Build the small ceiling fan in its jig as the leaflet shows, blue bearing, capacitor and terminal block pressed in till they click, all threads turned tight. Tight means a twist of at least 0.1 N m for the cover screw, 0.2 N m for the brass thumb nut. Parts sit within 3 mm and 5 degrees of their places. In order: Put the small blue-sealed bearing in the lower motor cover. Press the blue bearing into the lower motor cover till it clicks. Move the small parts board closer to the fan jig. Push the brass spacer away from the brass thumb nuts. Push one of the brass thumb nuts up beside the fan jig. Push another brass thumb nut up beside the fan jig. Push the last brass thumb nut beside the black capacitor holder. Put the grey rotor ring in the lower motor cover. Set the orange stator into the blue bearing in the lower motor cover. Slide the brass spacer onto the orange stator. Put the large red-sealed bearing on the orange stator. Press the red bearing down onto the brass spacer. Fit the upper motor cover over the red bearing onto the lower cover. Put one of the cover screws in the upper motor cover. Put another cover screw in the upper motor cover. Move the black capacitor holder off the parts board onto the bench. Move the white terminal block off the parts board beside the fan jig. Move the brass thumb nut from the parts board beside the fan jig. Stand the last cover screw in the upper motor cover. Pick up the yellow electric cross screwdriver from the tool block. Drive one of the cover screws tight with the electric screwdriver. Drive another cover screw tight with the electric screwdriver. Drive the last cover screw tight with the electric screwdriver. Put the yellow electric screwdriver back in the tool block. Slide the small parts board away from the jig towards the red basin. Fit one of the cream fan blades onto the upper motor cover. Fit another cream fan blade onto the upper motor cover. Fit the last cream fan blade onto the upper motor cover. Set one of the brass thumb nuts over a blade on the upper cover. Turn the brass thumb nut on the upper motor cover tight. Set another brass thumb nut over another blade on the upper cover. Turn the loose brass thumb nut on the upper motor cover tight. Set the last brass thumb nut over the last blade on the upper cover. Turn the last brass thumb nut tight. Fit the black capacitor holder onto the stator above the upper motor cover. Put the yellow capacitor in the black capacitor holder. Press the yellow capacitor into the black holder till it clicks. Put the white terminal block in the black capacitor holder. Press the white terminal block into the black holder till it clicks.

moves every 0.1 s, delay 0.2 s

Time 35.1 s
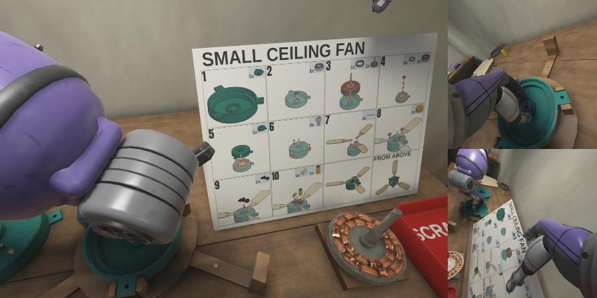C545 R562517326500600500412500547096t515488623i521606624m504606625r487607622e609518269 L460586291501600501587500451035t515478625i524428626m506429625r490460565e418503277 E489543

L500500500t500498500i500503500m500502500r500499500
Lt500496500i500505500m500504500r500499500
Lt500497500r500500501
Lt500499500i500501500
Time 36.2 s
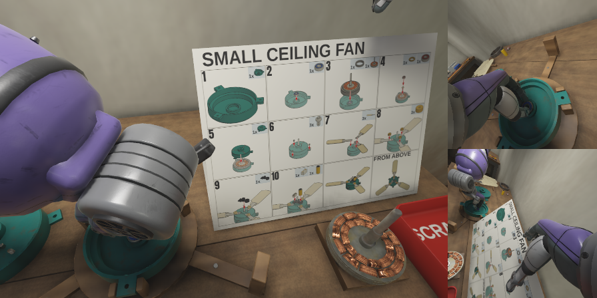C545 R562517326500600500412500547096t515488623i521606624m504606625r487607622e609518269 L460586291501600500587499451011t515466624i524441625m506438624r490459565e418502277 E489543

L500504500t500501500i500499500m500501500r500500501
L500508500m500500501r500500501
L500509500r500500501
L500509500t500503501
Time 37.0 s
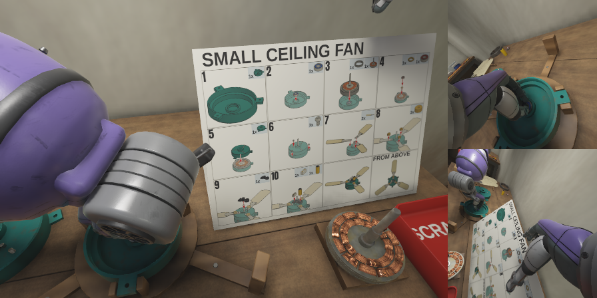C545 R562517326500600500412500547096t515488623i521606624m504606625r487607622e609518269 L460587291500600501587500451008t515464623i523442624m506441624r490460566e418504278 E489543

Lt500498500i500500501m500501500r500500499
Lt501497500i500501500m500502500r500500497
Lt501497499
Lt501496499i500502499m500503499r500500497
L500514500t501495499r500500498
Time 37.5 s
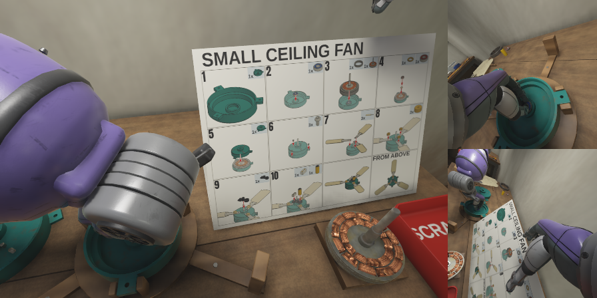C544 R562517326500600500412500547096t515488623i521606624m504606625r487607622e609518269 L460587291500600502587500451007t515463623i523442625m506441624r490459564e418504278 E489543

L500508500t501497500i500501500m500501500r500500499
L499501500t500502501i500498501m500496501r500500502
L499492500t500506501i501496501m500494501r500500504
L500483500t500507501m500495501
L500478500t500505501
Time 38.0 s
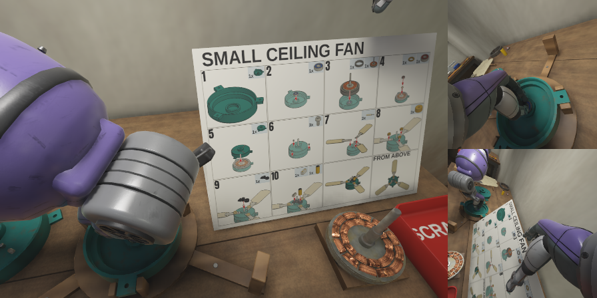C545 R562517326500600500412500547096t515488623i521606624m504606625r487607622e609518269 L460587291501600500587500451006t515463623i523442625m506442624r490459562e418504277 E489543

L500481500i500499500
L500489500e499491495
Le501495498
hold
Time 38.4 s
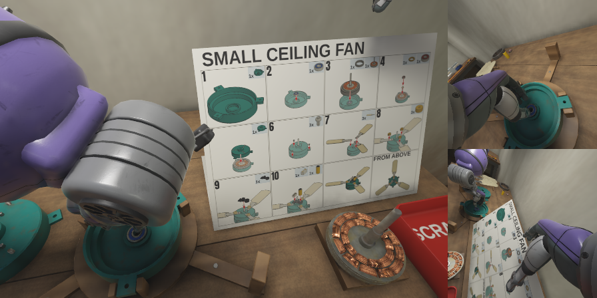C545 R562517326500600500412500547096t515488623i521606624m504606625r487607622e609518269 L460580291500600500587500451017t515470625i524437625m506438625r490459566e416499274 E489543

hold
hold
Lt500504501i500494502m500503498
Lt500517502i498480503m499514486
Lt500531501i496467501m499520467
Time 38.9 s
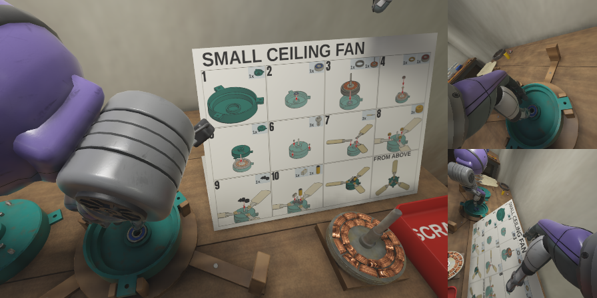C545 R562517326500600500412500547096t515488623i521606624m504606625r487607622e609518269 L460579291500600500587500451018t515470625i524437625m506438625r490459566e416498274 E489543

Lt500536498i493466497m500515457
Lt500527496i494477495m501504467
Li495490497m501499483
Lm501499494
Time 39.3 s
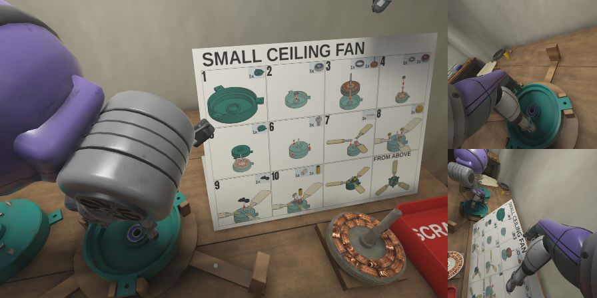C545 R562517326500600500412500547096t515488623i521606624m504606625r487607622e609518269 L460579291500600500587500451059t515503625i519401626m505458585r490459566e416498274 E489543

hold
L500499501
L498496509501503499500
L497492519502506499500
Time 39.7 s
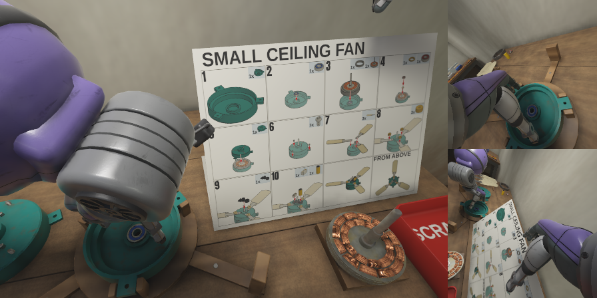C545 R562517326500600500412500547096t515488623i521606624m504606625r487607622e609518269 L460579291500600500587500451072t515512623i515395624m506457575r490459566e416498274 E489543

L495486531503509498500
L494481541504512497500e476508489
L492479548505514496500
L492481549506515495500e476516490
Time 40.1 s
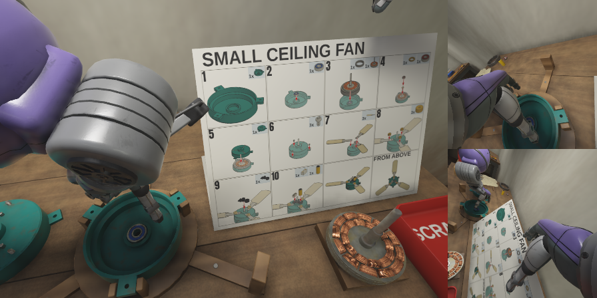C545 R562517326500600500412500547096t515488623i521606624m504606625r487607622e609518269 L459574301503600503582499443072t515512623i515395624m506457574r490459566e412498271 E489543

L495483550507516493500e476520491
L497487549508515491500e480518492
L500493544509514490500e485517494
L504497540509513489500e487518496
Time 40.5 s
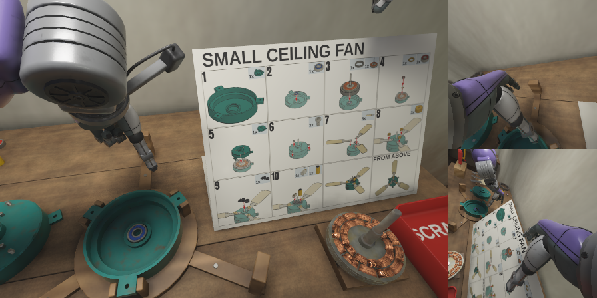C545 R562517326500600500412500547096t515488623i521606624m504606625r487607622e609518269 L457567321513599509568498426072t515512623i515395624m506457574r490459566e402504268 E489543

L506502536508513487500e488520497
L506504535508512486500e490520498
L506504535509512486500e493520500
L507505535509512486500
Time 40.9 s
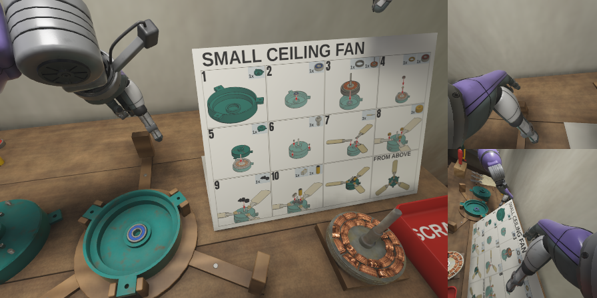C545 R562517326500600500412500547096t515488623i521606624m504606625r487607622e609518269 L460566338531594515552497415072t515512623i515395624m506457574r490459566e397511266 E489543

L509506534508512486500
L512508533508511485500
L520511532507511485500
L528515528506510486500e514521516
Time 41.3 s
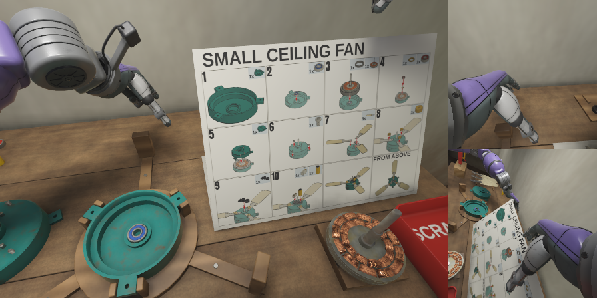C545 R562517326500600500412500547096t515488623i521606624m504606625r487607622e609518269 L464568352551584518537498407072t515512623i515395624m506457574r490459566e395520267 E489543

L535519522505507487500
L539521515504505489500
L540523511503504490500
L541523510503504490500
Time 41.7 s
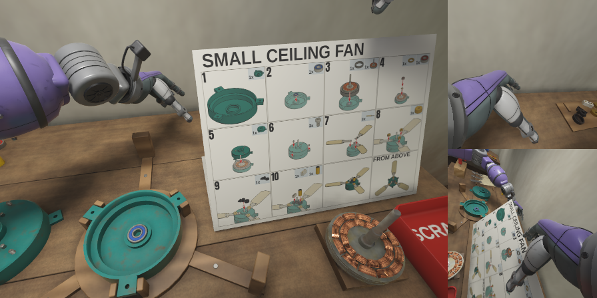C545 R562517326500600500412500547096t515488623i521606624m504606625r487607622e609518269 L476574363567572517525499403072t515512623i515395624m506457574r490459566e400529273 E489543

L540522509503503491500e525525515
L538520509502503492500e526523514
L532517507502502493500e523520511
L522512506501501495500e516517505
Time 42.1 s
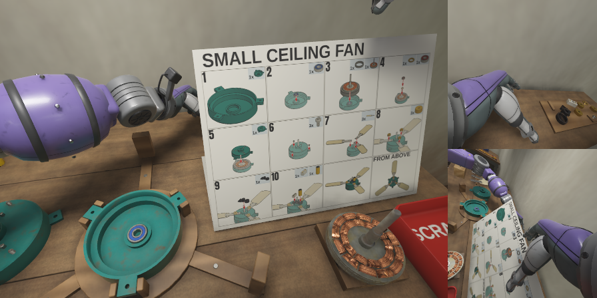C545 R562517326500600500412500547096t515488623i521606624m504606625r487607622e609518269 L493582366577562515519500402072t515512623i515395624m506457574r490459566e410540279 E489543

L511505503e509510502
L503503501500500499500e503504501
L500500500
hold
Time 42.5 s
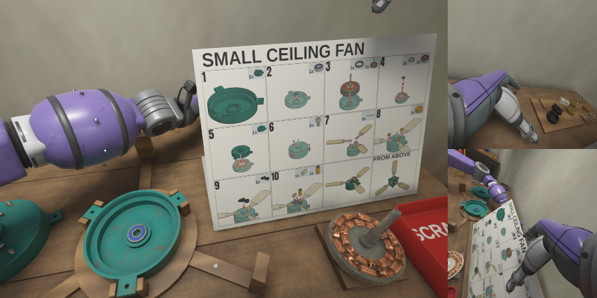C545 R562517326500600500412500547096t515488623i521606624m504606625r487607622e609518269 L501586368581557514517500401072t515512623i515395624m506457574r490459566e417546282 E489543

hold
hold
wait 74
L507502501
L514505502
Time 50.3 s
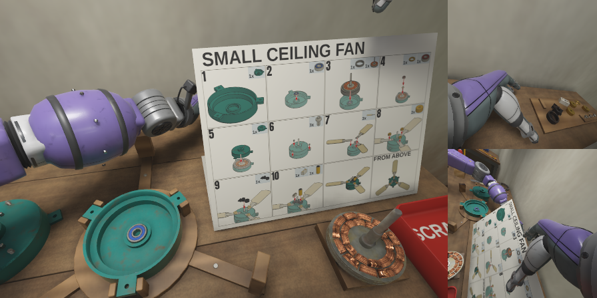C545 R562517326500600500412500547096t515488623i521606624m504606625r487607622e609518269 L501586368581557514517500401072t515512623i515395624m506457574r490459566e417546282 E489543

L520507503501500499500
L520507504
L520507504
L519507504500500499500
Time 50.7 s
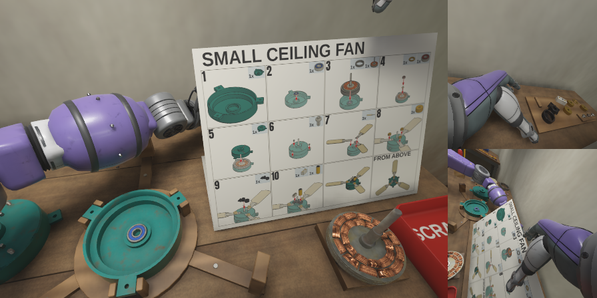C545 R562517326500600500412500547096t515488623i521606624m504606625r487607622e609518269 L507588369581556514517500401072t515512623i515395624m506457574r490459566e421549283 E489543

L515507503
L510506502
L507506501
L505506501
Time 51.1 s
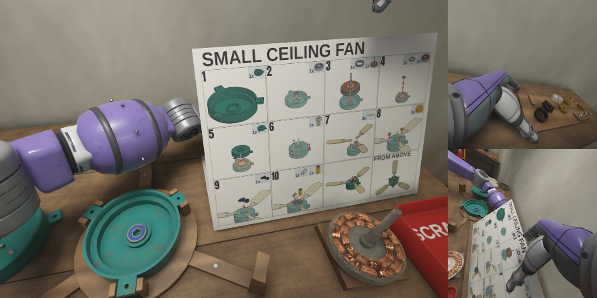C545 R562517326500600500412500547096t515488623i521606624m504606625r487607622e609518269 L514591370582556514517500401072t515512623i515395624m506457574r490459566e428552285 E489543

L503506501
L501506501
hold
hold
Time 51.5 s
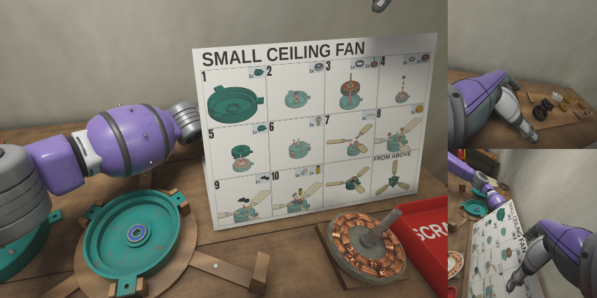C545 R562517326500600500412500547096t515488623i521606624m504606625r487607622e609518269 L516593370582556514517500401072t515512623i515395624m506457574r490460566e431554285 E489543

hold
Lt500495502i500509502
hold
Li500507501
Lt500497501i500505501
